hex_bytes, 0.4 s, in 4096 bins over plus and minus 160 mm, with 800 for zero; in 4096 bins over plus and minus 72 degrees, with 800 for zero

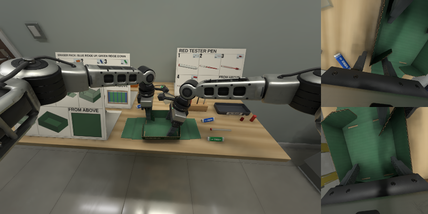R 39 397 337, -32 95 0, 0 0 100, 91. L -60 383 404, -1 100 0, -1 0 -100, 44. Base. Head 0 40. Camera 413, 0 64 77, 100 0 0

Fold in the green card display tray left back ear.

8008008008008008002A181B80980880180C800E94800800800800800
